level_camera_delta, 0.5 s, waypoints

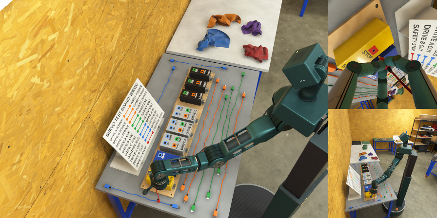R -101 1433 712, -13 78 61, -15 -63 76, 2, tips 0 -1 147, 12 7 152, -12 7 152. Base. Camera 1556, -4 78 62, 100 5 0

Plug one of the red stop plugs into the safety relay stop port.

R500500500500500500503t500505496i476486484m524486484 B500500500
